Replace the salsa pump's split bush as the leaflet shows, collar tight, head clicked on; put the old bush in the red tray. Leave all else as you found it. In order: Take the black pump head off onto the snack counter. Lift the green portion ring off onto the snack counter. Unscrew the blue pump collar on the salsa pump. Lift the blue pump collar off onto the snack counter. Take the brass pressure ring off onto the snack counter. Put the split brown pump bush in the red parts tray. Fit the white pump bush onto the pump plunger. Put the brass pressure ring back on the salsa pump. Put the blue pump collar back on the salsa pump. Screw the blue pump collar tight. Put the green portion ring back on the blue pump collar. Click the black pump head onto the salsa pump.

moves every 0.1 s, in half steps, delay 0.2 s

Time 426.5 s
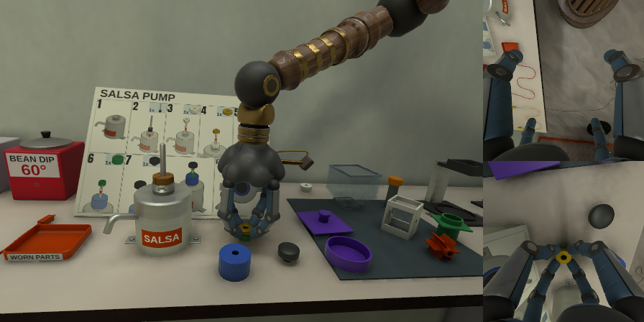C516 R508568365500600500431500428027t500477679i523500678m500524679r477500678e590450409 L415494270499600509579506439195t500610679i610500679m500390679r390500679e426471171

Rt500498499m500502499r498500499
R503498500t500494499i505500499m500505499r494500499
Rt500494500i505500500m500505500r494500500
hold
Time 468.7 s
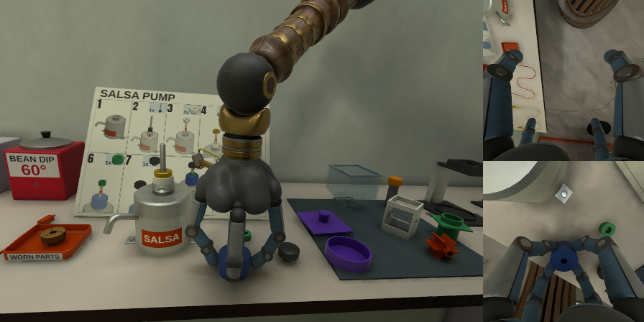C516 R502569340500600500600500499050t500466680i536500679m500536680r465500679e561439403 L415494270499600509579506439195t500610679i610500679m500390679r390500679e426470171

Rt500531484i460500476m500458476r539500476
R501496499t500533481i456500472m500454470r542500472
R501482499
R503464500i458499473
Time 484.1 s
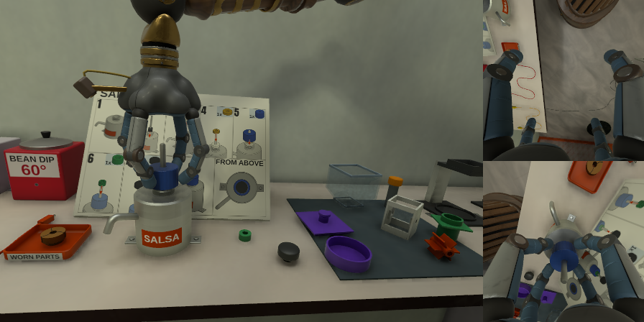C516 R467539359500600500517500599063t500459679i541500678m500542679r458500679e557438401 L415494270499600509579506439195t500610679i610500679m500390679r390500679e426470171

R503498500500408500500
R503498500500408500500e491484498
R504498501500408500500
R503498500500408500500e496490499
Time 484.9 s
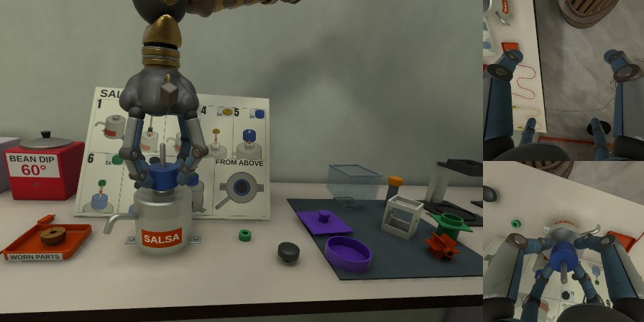C516 R467539359500600500408500540063t500459679i541500679m500541679r458500678e555432401 L415495270499600509579506439195t500610679i610500679m500390679r390500679e425470171

R503498500500408500500e494492497
R503498500500406500500
R503498500500406500500e488490495
R503500500500408500500
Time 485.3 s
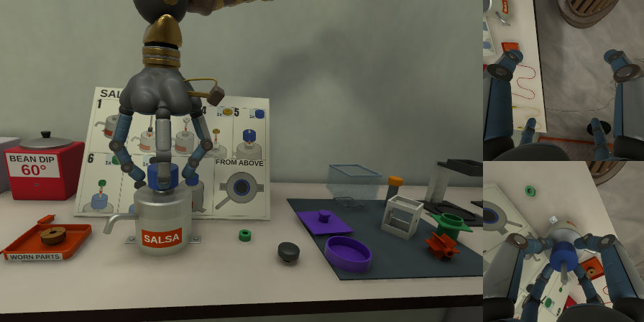C516 R467539359500600500404500470063t500459679i541500679m500541679r458500678e555429401 L415494270499600509579506439195t500610679i610500679m500390679r390500679e425470171

R501498501500408500500e494492497
R500498500500408500500
R501498499501408501500e493494496
R501498499501408501500
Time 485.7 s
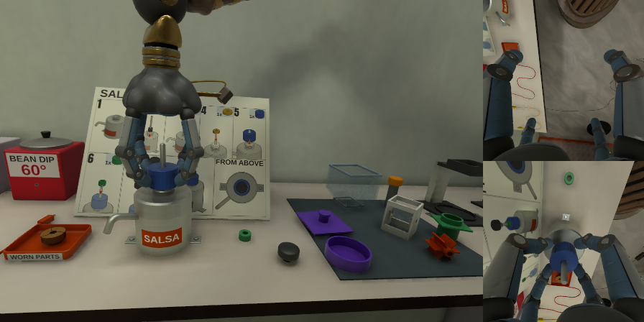C516 R467539359500600500455500411063t500459679i541500679m500541679r458500678e554427401 L415494270499600509579506439195t500610679i610500679m500390679r390500679e425471172

R501498499500408500500e493496496
R503500500500408500500
R503498500500408500500e494492497
R503498500500408500500
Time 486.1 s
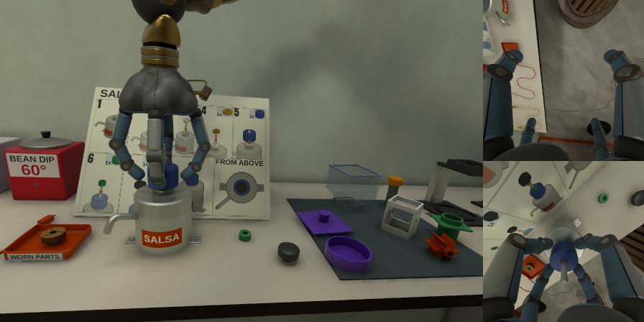C516 R467539359500600500515500401063t500459679i541500679m500541679r458500678e553426401 L415494270499600509579506439195t500610679i610500679m500390679r390500679e426470171

R501496499500408500500e493494496
R501498499500408500500m500499500
R501498499501408501500t500504500i496500500m500495500r504500500e493500496
R503498497500408500500
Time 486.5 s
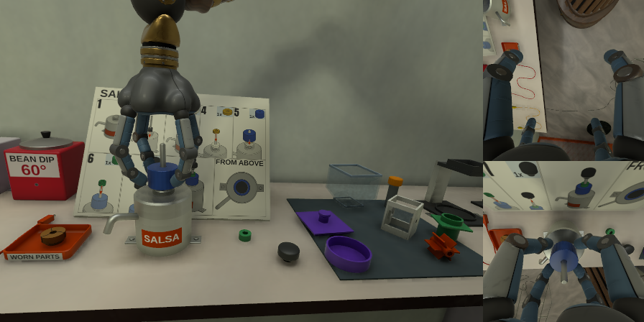C516 R467539359500600500581500442063t500459679i541500679m500541679r458500678e552425400 L415494270499600509579506439195t500610679i610500679m500390679r390500679e425470172

R503498497500424500500t500504500i495500500m500495500r504500500e493498496
R504500498500462500500t500504500i495500500m500495500r504500500
R503498500t500504500i495500500m500495500r504500500
Rt500504500i500499500m501500500r504500500
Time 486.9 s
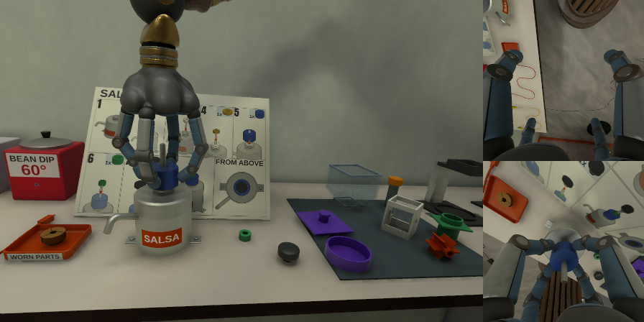C516 R467539359500600500600500498054t500463679i537500679m500537679r462500678e552424400 L415494270499600509579506439195t500610679i610500679m500390679r390500679e426470171

Rt500499500r504500500
R503498500499518501500t500505498i491500497m501491496r507500497
R503500500499556501500t500517492i473500488m501472487r523500489e500506500
R501500501501584501500t500527485i460500476m500459476r538500477
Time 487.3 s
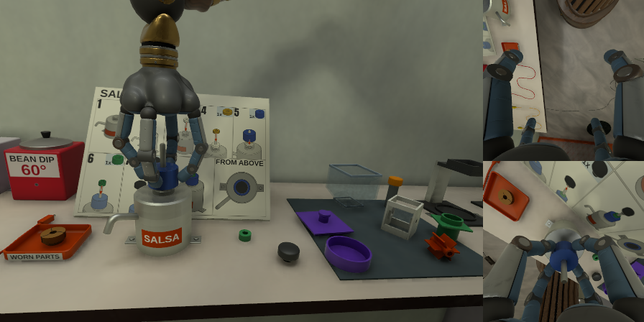C516 R467539359500600500600500497052t500465679i536500679m500537679r465500679e551424400 L415494270499600509579506439195t500610679i610500679m500390679r390500679e426470171

R501498501501594501500t500530483i456501472m500456472r542500473e500504500
R503498500500596500500
R503496500500596500500i458500473e500504500
R503496500500594500500
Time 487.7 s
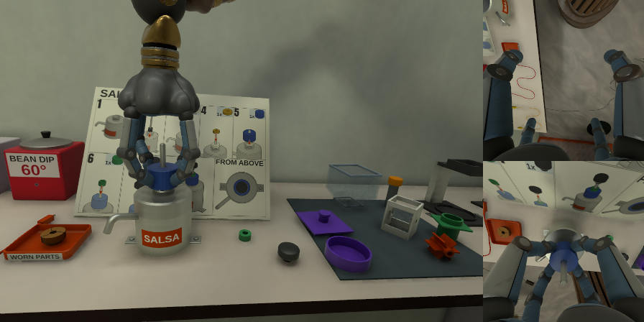C516 R467539359500600500579500439046t500468678i533500678m500534678r467500678e552425400 L415495270499600509579506439195t500610679i610500679m500390679r390500679e426470171

R503496500500594500500e500508500
R503496500501596501500
R503496500501596501500e500502500
R503496500500594500500
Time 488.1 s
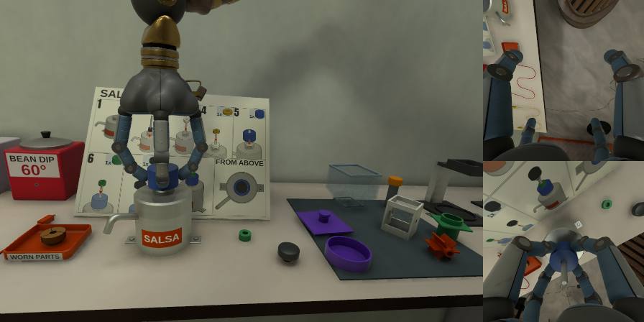C516 R467539359500600500519500402046t500468678i533500678m500534678r467501678e553426401 L415494270499600509579506439195t500610679i610500679m500390679r390500679e425470172

R503496500500594500500e499510499
R504498498500594500500e499508499
R504498498501594501500
R504496498501594501500e500506500
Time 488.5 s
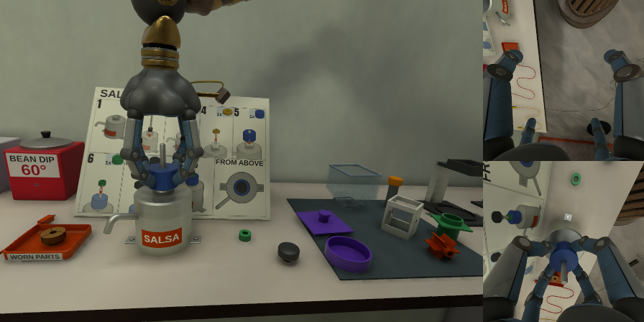C516 R467539359500600500449500414046t500468678i533500678m500534678r467501678e554428401 L415494270499600509579506439195t500610679i610500679m500390679r390500679e425470171

R504496498500596500500
R504498498500596500500e516548503
R504498498500594500500
R504496498500594500500
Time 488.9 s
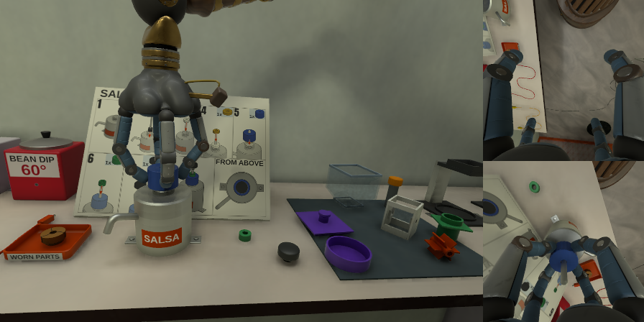C516 R467540359500600500405500470046t500467678i533500678m500534678r467500678e554429401 L415495270499600509579506439195t500610679i610500679m500390679r390500679e426470171

R503498497500594500500e501516499
R503498497500594500500
R503496497500596500500e500518497
R503496497500596500500
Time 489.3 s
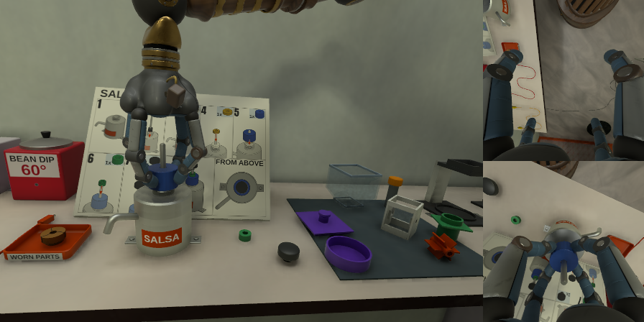C516 R467540359500600500408500540046t500468678i533500678m500534678r467501678e557438402 L415494270499600509579506439195t500610679i610500679m500390679r390500679e426470171

R503498497500594500500e500516497
R503498497500594500500
R503496497500594500500e498518496
R501496499500594500500
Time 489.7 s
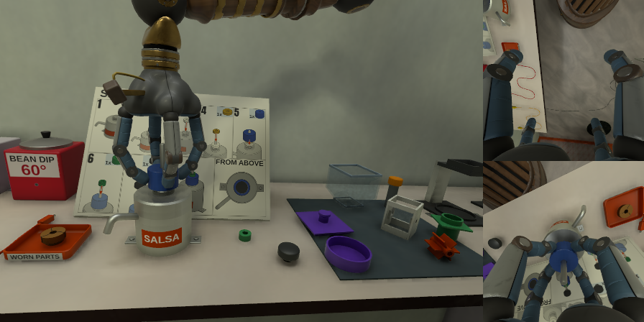C516 R467540359500600500458500591046t500468678i533500678m500534678r467501678e558442402 L415494270499600509579506439195t500610679i610500679m500390679r390500679e426470171

R501498499500594500500e501522496
R501496499500596500500
R501496499500596500500e501520496
R501498499501572501500t500515493i477500489m500476489r522499489
